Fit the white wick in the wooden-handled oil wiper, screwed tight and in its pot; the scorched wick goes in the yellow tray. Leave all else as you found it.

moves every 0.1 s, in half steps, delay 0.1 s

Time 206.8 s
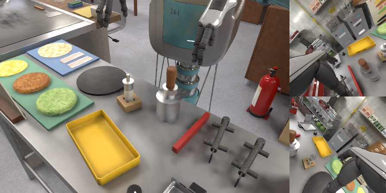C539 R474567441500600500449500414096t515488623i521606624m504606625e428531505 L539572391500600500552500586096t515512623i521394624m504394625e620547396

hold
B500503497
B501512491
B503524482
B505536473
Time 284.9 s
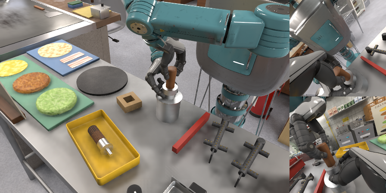C539 R518613398550542425417500444021t516522625i515571625m507545562e481550491 L519594396500600501427501432023t515472624i524434625m507434625e565547364

L502498499498534501500t501473490i498513496m499514494
L502500499498526499500
L500498500498516499500t500473490
Rt501525493i503479494 L500498500498512501500
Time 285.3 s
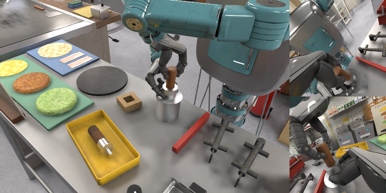C539 R518613398550542424417499444021t516522625i514571625m507545562e481549491 L519594396500600500413500451022t516472624i524434625m506435625e562545369

L500498500500512500500
L500498500500512500500
L500498500500512500500
L502498499500512500500
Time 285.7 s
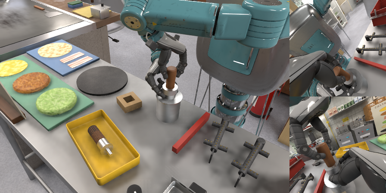C539 R518613398550542424417500445021t516522625i514571625m507545562e481549491 L519594396500600500409500458022t516472624i524434625m506435625e561545371

L500498500500512500500e498490507
L500498500498512501500
L500498500500512500500
L500498500500512500500t498473490m500512495e498488507
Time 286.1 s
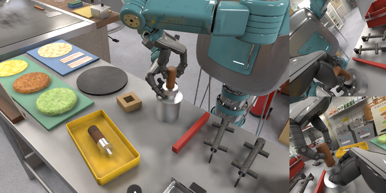C539 R518613398550542424417500445021t516522625i514571625m507545562e481550491 L519594396500600500406500466022t517472624i524434625m506435625e560544372

L500498500500512500500
R500500500500500500500 L500500500500498500500
Rt500525492i504479494
hold
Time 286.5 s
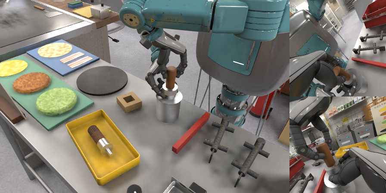C539 R518613398550542424417499445021t516522625i514571625m507545562e481550491 L519594397500600500405500469022t517472624i524434625m506435625e560543373

hold
Lt497473490
Rt500516496i502485497 Lt497482495i499509498m500508497
Rt500504500i500496500 Lt499496499i500502499m500502499
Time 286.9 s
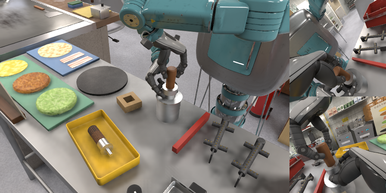C539 R518613397550542424416500445021t516522624i516571625m507545562e481550490 L519594396500600500405500467022t516472624i524434625m506435625e560543373

Rt500499500i500501500 Lt500501500i500499500m500499500
Rt500499500i500501500 Lt501501500i500499500m500498500
Rt500499500i500502500 Lt500501500i500498500m500498500
Rt500498500i500502500 Lt500502500i500498500m500498500
Rt500495500i500504500m500499503 Lt500504500i500496500m500496500
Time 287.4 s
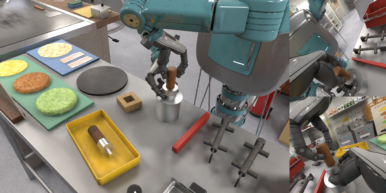C539 R518613397550542424417500445025t516520625i515574626m507545562e481550491 L519594396500600500405500468028t516475624i524431625m505433625e560543373

Rt500496500m500499506 Li500498500m500497500
Ri500502500
Rt499500500m500500506 Lt499501500i499500500m501499500
R497496505t500497500i500503500m499500506 L500494500t499503500i499497500m501496500
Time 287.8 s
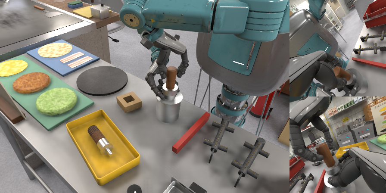C539 R518613397550542424417500445030t516516625i515577626m507544568e481550491 L519594396500600500405500468034t516478624i524429625m506429625e560543373

R487488520t500496500i500505500 L500478500t499505500i500495500m501494500
R478480535t500496500m500500503 L500458500e503464503
R470470545 L500438500t500502500e503440510
R468462550 L501428502i500499500e505426517
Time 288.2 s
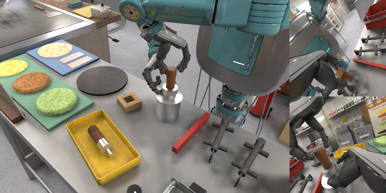C539 R515610403550542424417500445036t515512625i515582626m506544573e481547496 L519588396500600500405500468043t515482624i524424625m507424625e560540373

R466454552 L501426502e507422525
R468452550 L500432500
R475460540 L500448500e508444531
R482474525 L500468500e503460528
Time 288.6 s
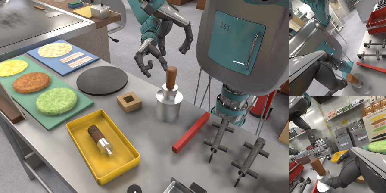C539 R508600413550542424417499445036t515512625i515582626m506544574e482540513 L519573397500600500405500468044t515483624i524424625m507423625e561525378

R491486513 Le502480516
L499496498
L499500498
hold
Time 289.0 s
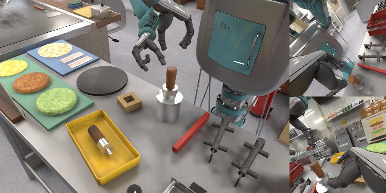C539 R506598416550542424417500445036t515512625i515582626m506544574e484537520 L519570396500600500405500468044t515483624i524424625m507423625e562519381

hold
hold
hold
hold
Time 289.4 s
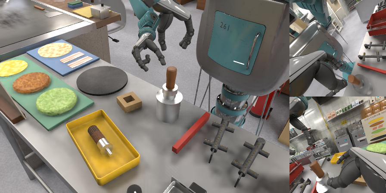C539 R506598416550542424417500445036t515512625i515582626m506544574e484538520 L519570396500600500405500468044t515483624i524424625m507423625e562519381

hold
hold
hold
hold
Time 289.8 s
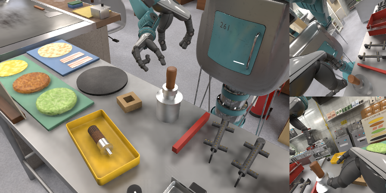C539 R506598416550542424417500445036t515512625i515582626m506544574e484538520 L519570396500600500405500468044t515483624i524424625m507423625e562519381

done
